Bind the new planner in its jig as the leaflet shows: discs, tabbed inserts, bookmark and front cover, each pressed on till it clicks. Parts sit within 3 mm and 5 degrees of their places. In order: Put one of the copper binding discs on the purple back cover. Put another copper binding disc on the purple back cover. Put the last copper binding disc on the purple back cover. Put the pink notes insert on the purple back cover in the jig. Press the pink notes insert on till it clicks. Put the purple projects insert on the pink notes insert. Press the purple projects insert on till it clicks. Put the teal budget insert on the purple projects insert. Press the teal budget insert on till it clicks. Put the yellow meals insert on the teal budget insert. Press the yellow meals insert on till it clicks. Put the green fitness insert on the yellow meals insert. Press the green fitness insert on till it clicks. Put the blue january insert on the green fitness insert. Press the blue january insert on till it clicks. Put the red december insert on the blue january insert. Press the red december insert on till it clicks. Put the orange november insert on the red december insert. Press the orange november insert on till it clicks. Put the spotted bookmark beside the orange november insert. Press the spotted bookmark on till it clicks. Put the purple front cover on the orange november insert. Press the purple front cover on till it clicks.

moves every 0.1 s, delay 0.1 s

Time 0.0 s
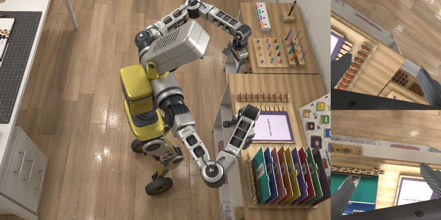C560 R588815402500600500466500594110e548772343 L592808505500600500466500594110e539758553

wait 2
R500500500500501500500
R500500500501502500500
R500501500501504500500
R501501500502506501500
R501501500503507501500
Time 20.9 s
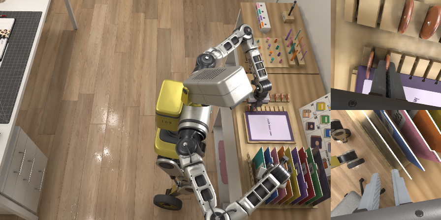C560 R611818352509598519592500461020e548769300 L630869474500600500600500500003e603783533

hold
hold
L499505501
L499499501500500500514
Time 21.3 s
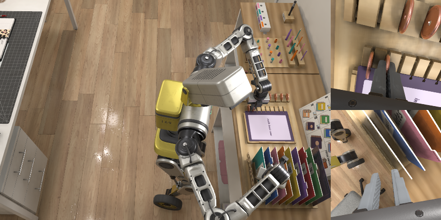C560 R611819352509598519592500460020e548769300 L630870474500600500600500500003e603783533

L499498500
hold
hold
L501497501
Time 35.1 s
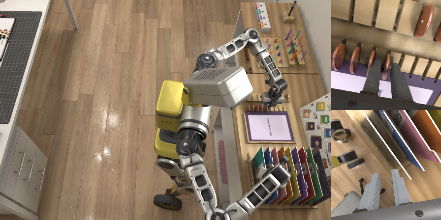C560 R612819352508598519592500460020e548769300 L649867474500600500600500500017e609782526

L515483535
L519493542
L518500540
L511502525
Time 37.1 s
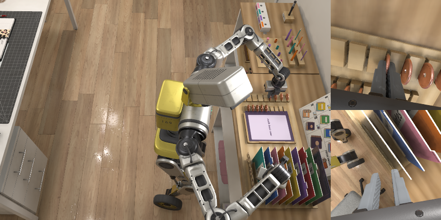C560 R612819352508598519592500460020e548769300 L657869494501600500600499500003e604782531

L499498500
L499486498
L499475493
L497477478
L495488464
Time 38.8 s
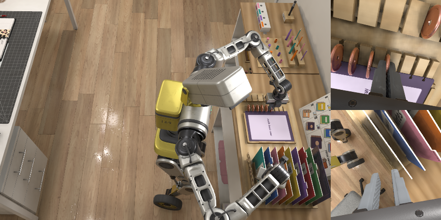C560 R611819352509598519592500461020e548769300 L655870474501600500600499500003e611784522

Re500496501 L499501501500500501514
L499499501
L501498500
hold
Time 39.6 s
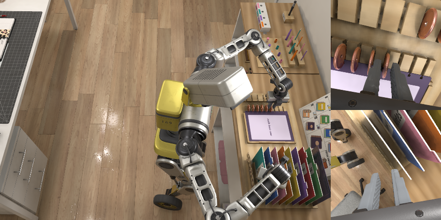C560 R612819352508598519592500460020e548768300 L655865475500600500600500500017e611782523

L519484536
L524493542
L523499539
L513502525
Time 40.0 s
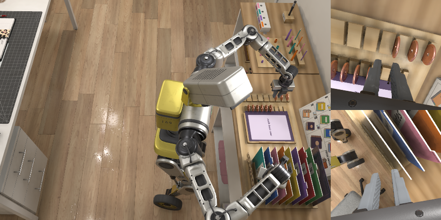C560 R612819352508598519592500460020e548768300 L663859490500600500600500500017e607780528

L505501508
L501500500
hold
L500502500
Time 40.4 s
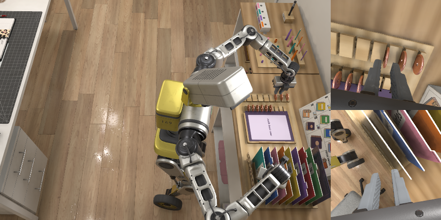C560 R612819352508598519592500460020e548768300 L665859494500600500600500500017e607780528

L500514500
L500526500
L500525500
L500516499
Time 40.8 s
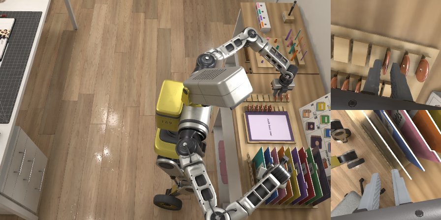C560 R612819352508598519592500460020e548768300 L665867494500600500600500500017e608783527

L500507499
L500502500
hold
L500500500500500500483
hold
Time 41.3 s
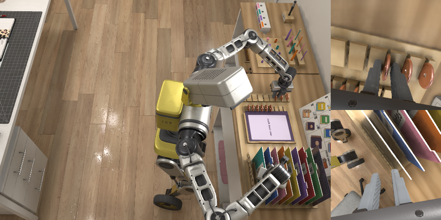C560 R612819352508598519592500460020e548768300 L666869494500600500600500500017e608784526

hold
hold
L499497500
L499486498
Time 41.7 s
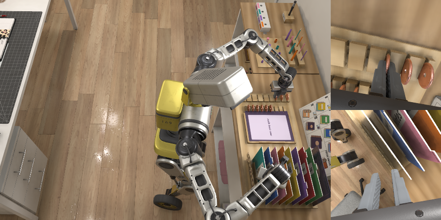C560 R612819352508598519592500460020e548768300 L666869494500600500600500500003e608784526

L498476494
L494478478e503488498
L490487463e508490490
L490500458
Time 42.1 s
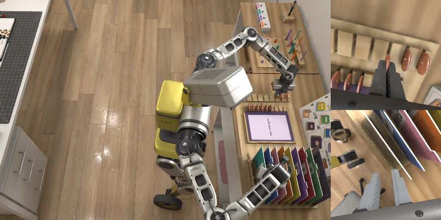C560 R612818352508598519592500460020e548768300 L664862490500600500600500500003e608781527

L493511462
L497519476
L499522491
L500522498
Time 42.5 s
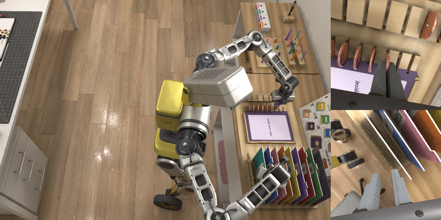C560 R612819352508598519592500460020e548768300 L661865474500600500600500500003e613782520

L500519500
L500513501
hold
hold
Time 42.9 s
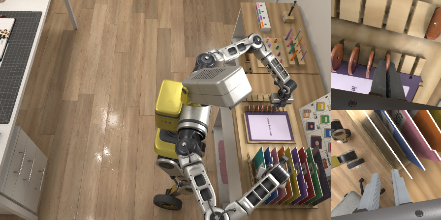C560 R611818352509598519592500460020e548768300 L661869474501600500600499500003e614784518

hold
L499506501
L499501501500500501514
L499499500
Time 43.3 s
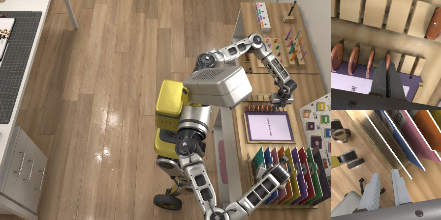C560 R611819352508598519592500460020e548768300 L661869474500600500600500500003e614784519

L500499500
hold
L501497501
L500485503
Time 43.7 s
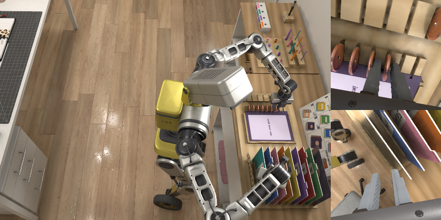C560 R612819352508598519592500460020e548768300 L661869474500600500600500500017e614784519

L502473508
L512475522
L524483535
L529493542
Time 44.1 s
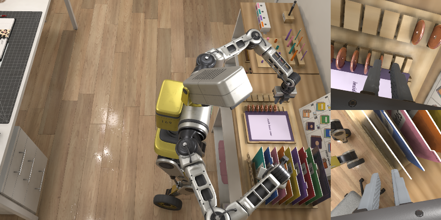C560 R612819352508598519592500460020e548768300 L665860481500600500600500500017e612781522

L527500540
L516502524
L505501508
hold
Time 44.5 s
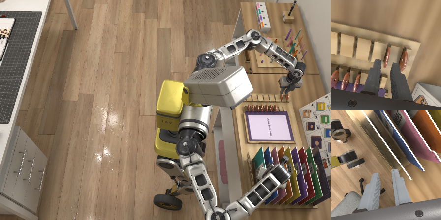C560 R612819352508598519592500460020e548768300 L674859494499600500600501500017e612782522

hold
L500515500e503503496
L500527500
L500525500
L500515500
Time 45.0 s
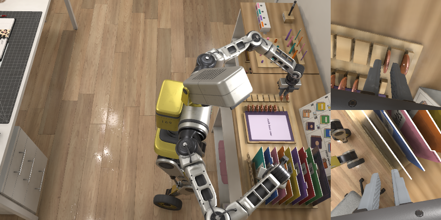C560 R612819352508598519592500460020e548768300 L674865494500600500600500500017e613784521

L501507500
hold
L500500499
L500500499500500500483
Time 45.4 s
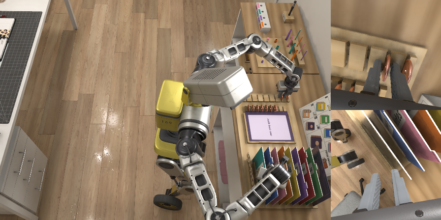C560 R612819352508598519592500460020e548768300 L674869494500600500600500500017e613786520

L500500500
hold
hold
L499498500
L499486498
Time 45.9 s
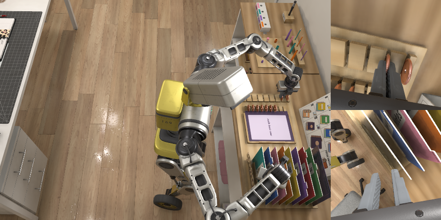C560 R612819352508598519592500460020e548768300 L674869494500600500600500500003e613786520

L497475494
L490477479
L485488464
L486501457
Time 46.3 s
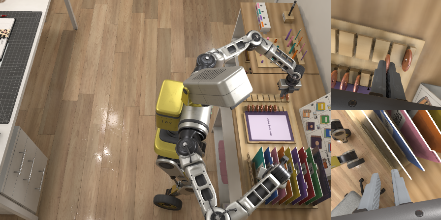C560 R612819352508598519592500460020e548768300 L672862490500600500600500500003e612782521

L490511461
L494518476
L498522491
L500522499
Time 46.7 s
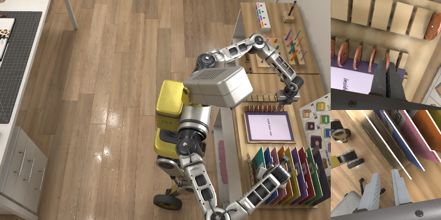C560 R612819352508598519592500460020e548768300 L667865474500600500600500500003e616783516

L500519500
L499513500
hold
hold
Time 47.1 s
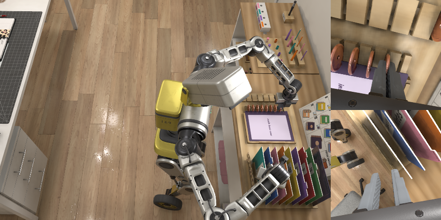C560 R611818352509598519592500460020e548768300 L668869474500600500600500500003e616786515

hold
L499507500
L499501500500500500514
L499500500e500496501
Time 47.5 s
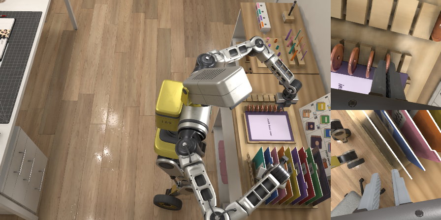C560 R611819352508598519592500460020e548768300 L668869474500600500600500500003e616786515

hold
hold
L500496501
L501485504
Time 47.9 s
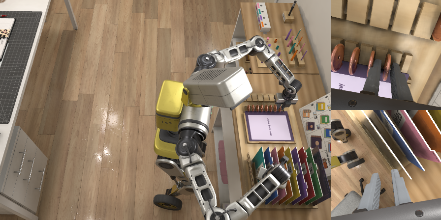C560 R612818352508598519592500460020e548769300 L667869474500600500600500500017e616785515

L503474508
L514475521
L527483535
L534493542
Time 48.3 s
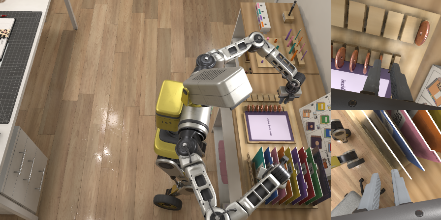C560 R612819352508598519592500460020e548769300 L672860481500600500600500500017e615781518

L532500540
L519501524
L506501508
hold
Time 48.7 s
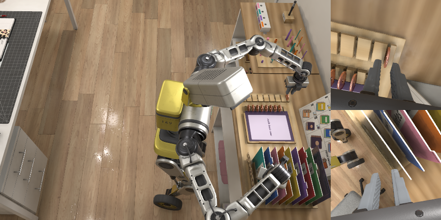C560 R612819352508598519592500460020e548769300 L682859494500600499600500500017e616784515

hold
hold
hold
L501514500
L501528500
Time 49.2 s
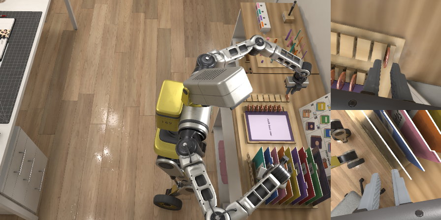C560 R612819352508598519592500460020e548769300 L682859494500600500600500500017e616784515

L500526500
L500515499
L500507500
L500502500
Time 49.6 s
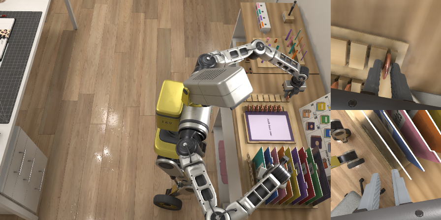C560 R612819352508598519592500460020e548769300 L682869494500600500600500500017e617789512

hold
L500500500500500500483
hold
L500500500
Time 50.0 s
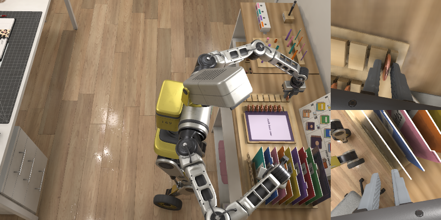C560 R612819352508598519592500460020e548769300 L682869494500600500600500500012e617789512

hold
L499498500
L499486498
L497475493
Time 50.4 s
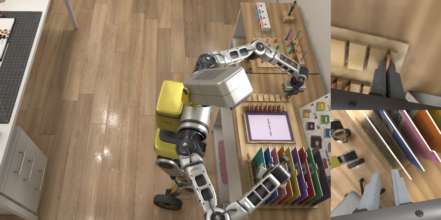C560 R612819352508598519592500460020e548769300 L683869494500600500600500500003e617789512

L488477478
L479488464e500486504
L481501459e502492496
L486511461
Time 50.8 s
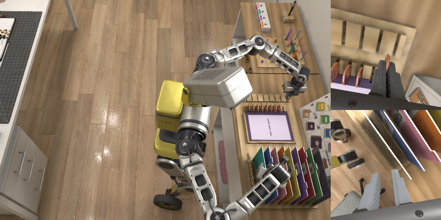C560 R612818352508598519592500460020e548768300 L678861485500600500600500500003e616783515

L492519475
L498522490
L500521499
L500519500
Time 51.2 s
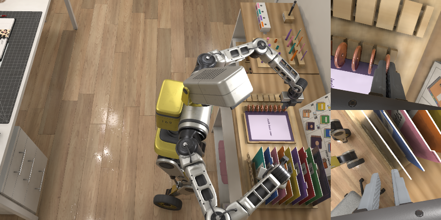C560 R612819352508598519592500460020e548768300 L674868474500600500600500500003e618785511

L500513500
L500514501
hold
hold
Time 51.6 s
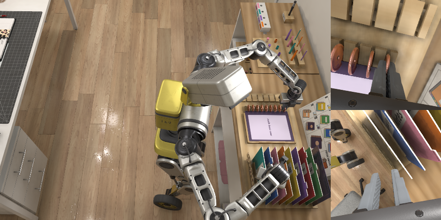C560 R611818352509598519592500461020e548768300 L674869474501600499600499500003e618787510

L499507500
L499501500501500501514
L499500500
hold
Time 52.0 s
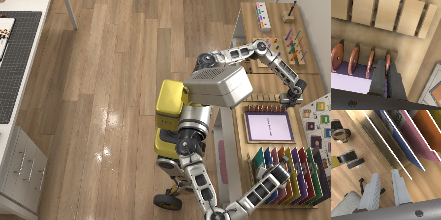C560 R612819352508598519592500460020e548768300 L674870474500600500600500500017e618786510

hold
L501497501
L501485503
L500472506
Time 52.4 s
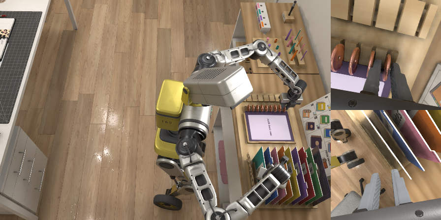C560 R612819352508598519592500460020e548768300 L674869474500600500600500500017e618786510

L500470507
L500477506
L500487503
hold
